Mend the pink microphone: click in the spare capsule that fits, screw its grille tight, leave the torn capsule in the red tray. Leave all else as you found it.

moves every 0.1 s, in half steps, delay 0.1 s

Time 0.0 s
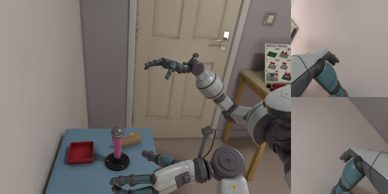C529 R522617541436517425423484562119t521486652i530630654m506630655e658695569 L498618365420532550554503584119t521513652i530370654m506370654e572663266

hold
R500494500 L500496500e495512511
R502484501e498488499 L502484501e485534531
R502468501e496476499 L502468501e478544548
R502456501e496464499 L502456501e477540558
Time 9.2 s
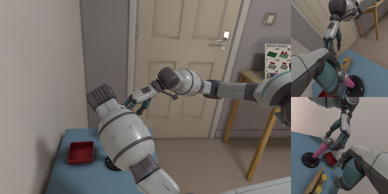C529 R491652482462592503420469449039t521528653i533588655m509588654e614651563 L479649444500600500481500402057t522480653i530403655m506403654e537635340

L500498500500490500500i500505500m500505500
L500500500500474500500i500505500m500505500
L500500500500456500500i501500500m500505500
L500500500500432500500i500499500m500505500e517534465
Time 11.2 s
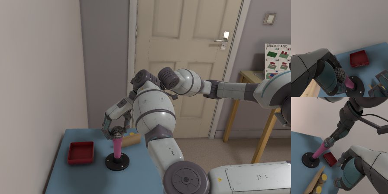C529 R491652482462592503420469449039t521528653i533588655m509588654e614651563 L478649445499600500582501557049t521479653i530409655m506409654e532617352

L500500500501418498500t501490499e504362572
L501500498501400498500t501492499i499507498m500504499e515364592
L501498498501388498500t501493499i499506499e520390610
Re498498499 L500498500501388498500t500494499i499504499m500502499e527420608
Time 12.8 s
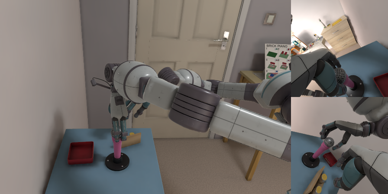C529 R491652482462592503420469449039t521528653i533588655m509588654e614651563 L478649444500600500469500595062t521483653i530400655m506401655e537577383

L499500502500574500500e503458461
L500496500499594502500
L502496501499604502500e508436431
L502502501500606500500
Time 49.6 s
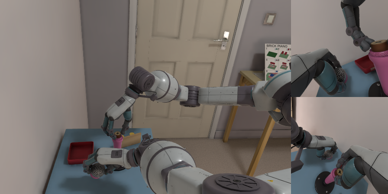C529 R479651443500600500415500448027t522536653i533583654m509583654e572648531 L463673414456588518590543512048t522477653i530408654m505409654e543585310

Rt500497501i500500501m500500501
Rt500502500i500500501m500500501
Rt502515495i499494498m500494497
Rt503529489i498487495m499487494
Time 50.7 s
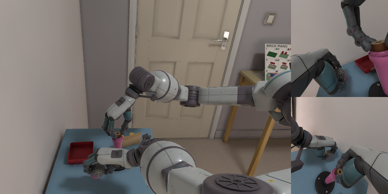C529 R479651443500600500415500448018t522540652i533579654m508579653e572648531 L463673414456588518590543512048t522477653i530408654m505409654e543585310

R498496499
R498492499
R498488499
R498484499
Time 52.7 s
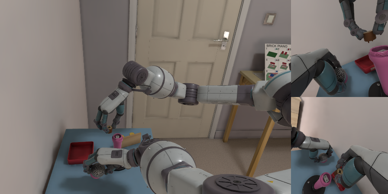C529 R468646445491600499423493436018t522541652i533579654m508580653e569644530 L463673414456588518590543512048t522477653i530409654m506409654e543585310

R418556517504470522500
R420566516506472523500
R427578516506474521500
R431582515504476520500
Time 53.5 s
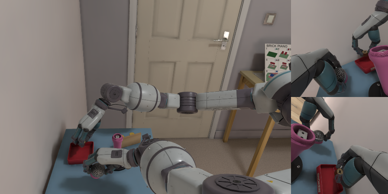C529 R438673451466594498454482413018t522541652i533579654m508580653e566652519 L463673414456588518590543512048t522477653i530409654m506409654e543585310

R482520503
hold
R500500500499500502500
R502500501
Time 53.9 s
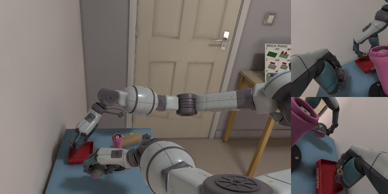C529 R435677452463593498458482411018t522541652i533579654m508580653e565654516 L463673414456588518590543512048t522477653i530409654m506409654e543585310

hold
R498500499499502502500
R494502498495506503500
R490504497490510505500
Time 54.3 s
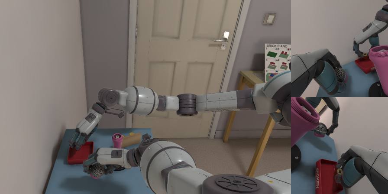C529 R435677452462593498457481412018t522541652i533579654m508580653e565654517 L463673414456588518590543512048t522477653i530409654m506409654e543585310

R486508498487512509500
R488518499489510509500e516524503
R492528498491508508500t502530489m500486494e514522502
R496536499
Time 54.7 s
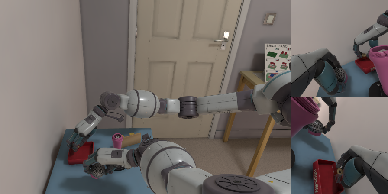C529 R432679451458590494452472417018t522541652i533579654m508580653e567658517 L463673414456588518590543512048t522477653i530409654m506409654e543585310

R499538498
R500526500t501515495i499493498m500492497
R500514500t500500499i500499500m499500500
Rt500499500i500501500
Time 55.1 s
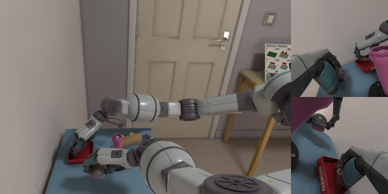C529 R432685451456590493452470418019t522540652i533579654m509580654e569661516 L463673414456588518590543512048t522477653i530409654m506409654e543585310

Rm500501500
Rt501500500i500501500
Rt500500499i500501500m500501500 Lt500484497
Rt500497500i500504500m500504500 L500500500
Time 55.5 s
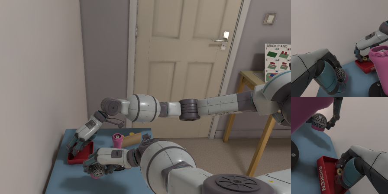C529 R432685451456590493452470418023t522538652i533581654m508581654e569661516 L463673414456588518590543512048t522477653i530409654m506409654e543585310

Rt500497500m500504500
hold
Rt500498500i499500500m501500500
Rt500497500i500499500
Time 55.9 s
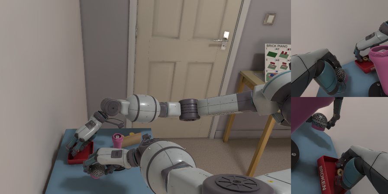C529 R432686451456590493452470418029t522535652i533584654m508585654e569661516 L463673414456588518590543512048t522477653i530409654m506409654e543585310

Rt500497501i501500500m500499501
Rt500497501m500500501
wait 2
R500484500
R504464501t500498500i500501500m500501500
R512438508499502498500
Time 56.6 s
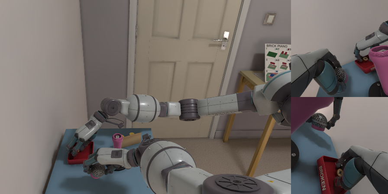C529 R432685451456590493452470418032t521532653i534584654m509585655e569661516 L463673414456588518590543512048t522477653i530409654m506409654e543585310

R528428517498506493500t500499500
R551438534495512488500
R574460547495518482500
R586478555494522479500
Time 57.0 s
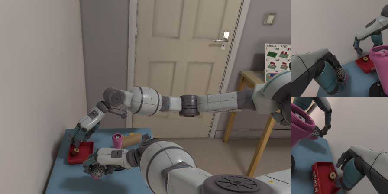C529 R437672454460591494447471420035t521530653i534585654m509586655e571657522 L463673414456588518590543512048t522477653i530409654m506409654e543585310

R588480555494522477500
R588488555494522477500e553492568
R588488555496522478500
R590494556498522479500
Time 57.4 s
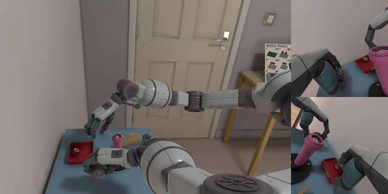C529 R455668465472596495432477431035t521530653i534585654m509586655e581657536 L463673414456588518590543512048t522477653i530409654m506409654e543585310

R589498558498522479500 Lt501485498m501506498
R588504555499524477500
R588508555499524477500
R585508552500522479500
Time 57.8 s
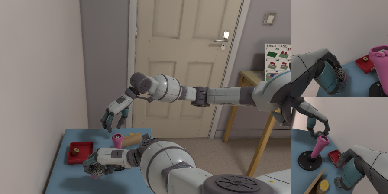C529 R473668477485599498419486443035t521530653i534585654m509586655e593656548 L463673414456588518590543512048t522477653i530409654m506409654e543585309

R581510551502520480500
R563508540501516484500
R545506530501512488500 Lt502483498i499509499m500505499
R523504515500506492500
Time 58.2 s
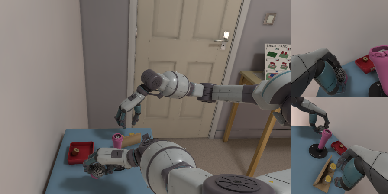C529 R489669487497600499411497455035t521530653i534585654m509586655e604653557 L463673414456588518590543512048t522478653i530409654m506409654e543585309

hold
R500502500 Lt501485497
Lt501487498m501505499
Lt500488498i500508498m501504498
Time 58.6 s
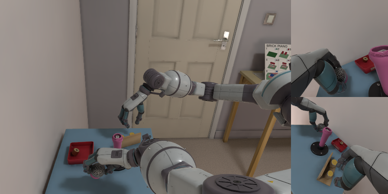C529 R492669489500600499410500457035t521530653i534585654m509586655e606653558 L463673414456588518590543512048t523477654i529408655m506409654e543585309

R502504494t500501500m500499500 Lt500489499m500504499
R505514483 Lm500504499
R505524474 Lt501486498i499509499
R504530478 Lt501484497m501505499
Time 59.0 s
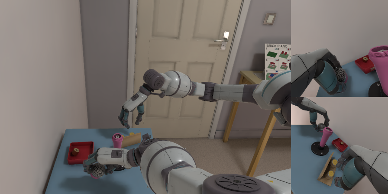C529 R493670487501600499410500457034t521531653i534585654m509585655e606653558 L463673414456588518590543512048t522478654i530409654m506409654e543585310

R502534486 Lt501485497
R502536494 Lt501486498
R501536498t500503500i500497500m500497500 Lt501487498
R500534500i499499500m500498500
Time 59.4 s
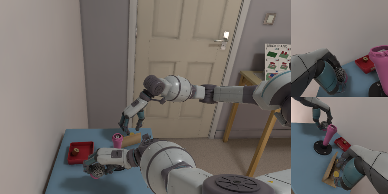C529 R493677484501600499410500457033t521531653i534585654m509585655e607656557 L463673414456588518590543512048t523477653i529408655m506409654e543585310

R500526500t501511498i499495499m500495498 Lt500487498m500504499
Rt500501500i500499500m500499500
R500504500t500504499i500498500m500497499 Lt500488498
Rt500505499i500497500m500497500e501494504
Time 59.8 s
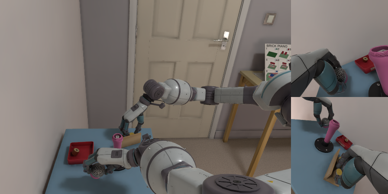C529 R493682484501600499410500457023t522538652i533582654m509581654e608658557 L463673414456588518590543512048t522477653i529408655m506409654e543585310

Rt501515496i499493498m500492497
Rt503524492i498488497m499488496
Rt502524492
Rt502524492i499487497m499487496
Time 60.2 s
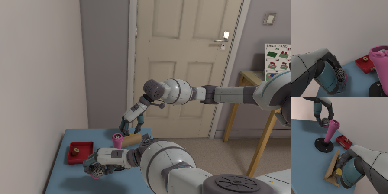C529 R493682484501600499410500457019t522540652i533580654m509579653e608657557 L463673414456588518590543512048t522477653i529409655m506409654e543585310

Rt502525491i499486496m500487495
Rt502526491m500486495
hold
R500498500
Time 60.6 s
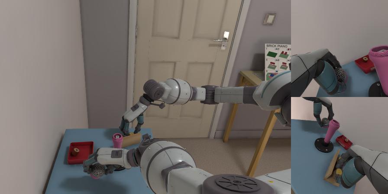C529 R493682484501600499410500457018t522540652i534579654m509578654e608657557 L463673414456588518590543512048t522477653i529409655m506409654e543585310

R500482500
R501462498
R498434493
R494418484
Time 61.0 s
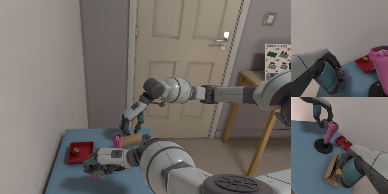C529 R493679484501600499410500457018t522540652i534579654m509578654e607656557 L463673414456588518590543512048t522477653i529409655m506409654e543585310

R483416459500496500500t503528489i497486495m499485493
R473428436500494500500
R467436419500494500500t503530488i498485495
R467438415502494501500
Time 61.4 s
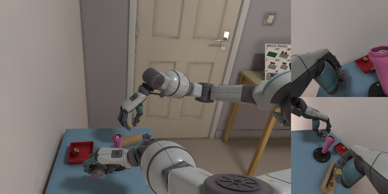C529 R491663477500600499411500455018t522540652i533579654m509578654e597652553 L463673414455588518589543512048t522477653i529409655m506409654e543585310

R467438415502494501500
R468438418500492500500
R469442420e429470444
R470444426500494500500
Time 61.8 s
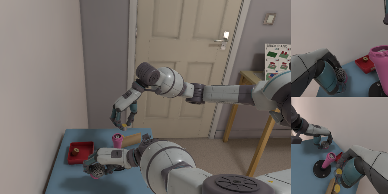C529 R484651460501600500413500451018t522540652i534579654m509578654e581649541 L463673414456588518590543512048t522477653i529409655m506409654e543585310

R476456441
R483468458499496502500
R492486479
R498494493
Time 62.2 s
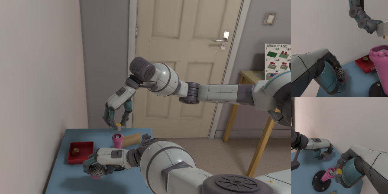C529 R479642447501600500414501449018t522540652i534579654m509578654e570643532 L463673413456588518590543512048t522477653i529409655m506409654e543585310

R500500500
hold
hold
R501502490500494500500
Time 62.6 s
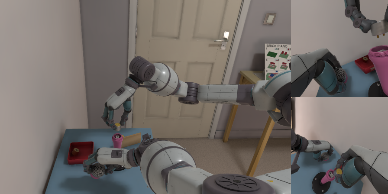C529 R479641446500600500414500448018t522540652i534579654m509578654e569643531 L463673414456588518590543512048t522477653i529409655m506409654e543585310

R503504482500490500500
R505504485501492498500
R502504494
R500504500
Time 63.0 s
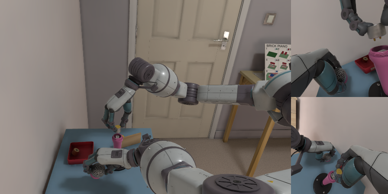C529 R479642444501600500417501444018t522540652i534579654m509578654e569644530 L463673414456588518590543512048t522477653i529409655m506409654e543585310

R500506500
hold
hold
hold
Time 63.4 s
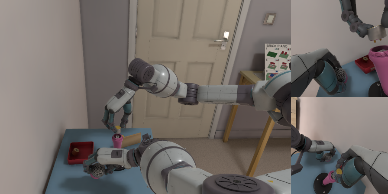C529 R479643444501600500417501444018t522540652i534579654m509578654e569644530 L463673414456588518590543512048t522477653i529409655m506409654e543585310

R500512500500498500500
R500522500
R499526502
R500520500
R500516500
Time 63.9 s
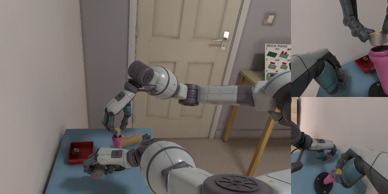C529 R479646444501600500417501444018t522540652i534579654m509578654e570646530 L463673414456588518590543512048t522477653i529409655m506409654e543585310

R501512498
R500508500
R500508500
R500508500
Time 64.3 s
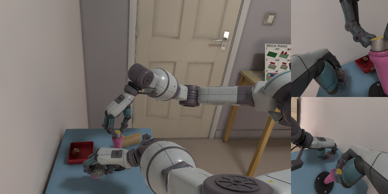C529 R479649444501600500417501443018t522540652i534579654m509578654e571647530 L463673414456588518590543512048t522477653i529409655m506409654e543585310

R500508500
hold
hold
hold
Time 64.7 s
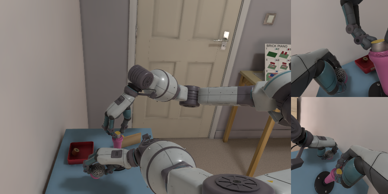C529 R479650444501600500417501443018t522540652i534579654m509578654e571648530 L463673414456588518590543512048t522477653i529409655m506409654e543585310

R500506500
R500512500
R500516500
R500522500
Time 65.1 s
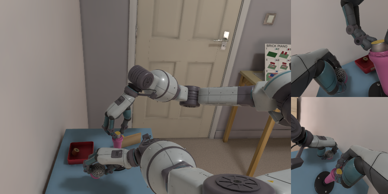C529 R479650444500600500417500444018t522540652i534579654m509578654e571648530 L463673414456588518589543512048t522477653i529409655m506409654e543585310

R500528500
R500532500
R498536499
R498540499
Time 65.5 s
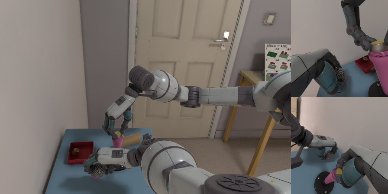C529 R479651444499600499417499444018t522541652i534579654m509578653e572649530 L464672414455588518589543512048t522477653i529409655m506409654e543585310

hold
hold
R498526499501500496500
R500514500
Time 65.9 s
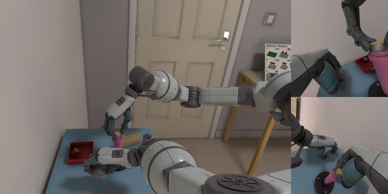C529 R479651444499600499417499444018t521541652i534579654m509578653e572649530 L464672414455588518589543512048t522477653i529409655m506409654e543585310

R498506499
R500502500t503523493i498489497m499488496
R500502500t501508498i499496499m500496499
R500502500t500500499i500501500m500500499
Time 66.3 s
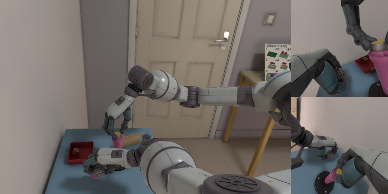C529 R479650444501600500417500444019t521540652i534580654m508579654e571649530 L463673414456588518590543512048t522477653i529409655m506409654e543585310

Rt500500499m500501500
Rt500500499
Rt500499500i500501500m500501500
R500498500t500498500i500502500m500502500
R500482500m500503499
R500464500i500502500
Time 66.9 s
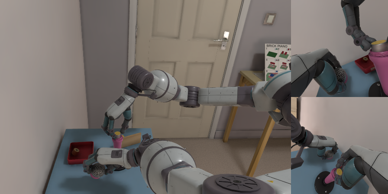C529 R479650444501600500417501444024t521537652i534582654m508581654e571648530 L463673414456588518590543512048t522477653i529409655m506409654e543585310

R500456500t500498500i500501500m500501500
R500464500t500497501
R500482500i499500500m500500501
R500494500t500498501
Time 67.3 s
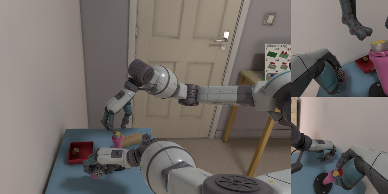C529 R479643444501600500417500444028t521535652i534583654m508583653e569645529 L463673414456588518590543512048t522477653i529409655m506409654e543585310

Rt500499501m501501501
hold
hold
R507500519500500506500e517500522 L501492502501494496500
R515500540500502513500e535504544 L504482507504488495500
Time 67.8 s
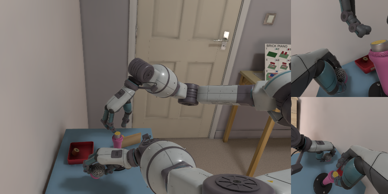C529 R479642444501600500417500444031t521533653i533584654m509584654e569644529 L463673414456588518590543513048t522477653i529409655m506409654e543585310

R526502568501504519500 L506466516507480492500
R535506587501504525500 L508458521510472488500e491478531
R538514599502504530500e605526589 L508450521511468484500e491470539
R539524601501504532500 L510448522511466484500e491466545
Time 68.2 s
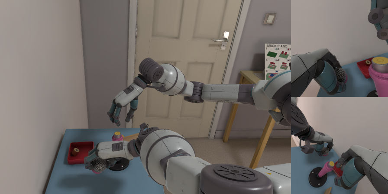C529 R483643458486599501417488446030t521533653i533584654m509584654e580646541 L464666416459590517589535529048t522477653i529409655m506409654e542582313

R538542597500504527500 L511454520511464484500
R532536589500504527500 L506444523510464486500
R526538568500502521500 L508448523508464486500
R519530547500502515500 L508450523506464485500e490476555
